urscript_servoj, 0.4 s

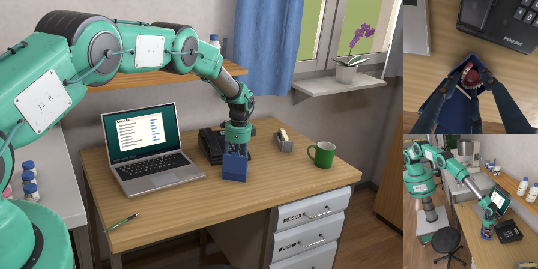R joints -33 67 24 36 0 54 71, 836 527 37, 0 0 -100, 61 79 0, 54. Torso joints 253. Camera 159 -534 799, 40 81 -44, 90 -43 3
servoj([-0.5795, 1.1659, 0.4177, 0.6253, -0.0031, 0.9349, 1.2334])
rq_move(147)
set_torso([0.253])

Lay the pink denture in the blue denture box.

servoj([-0.5772, 1.1867, 0.4198, 0.6174, 0.0027, 0.9137, 1.2277])
rq_move(151)
